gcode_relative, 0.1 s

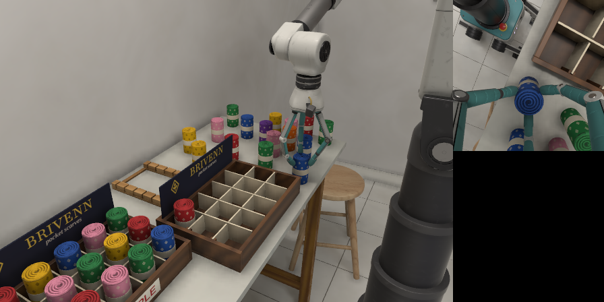R 305 -173 69, 0 0 -100, 100 -6 0, 38, tips 0 -25 198, 22 13 199, -22 13 199. Base. Camera 28 640 531, 48 -75 -46, -85 -53 -2

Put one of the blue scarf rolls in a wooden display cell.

G91 G1 X0.7 Y0.8 Z8.6 A0.0 B0.0 C0.0 S23.5
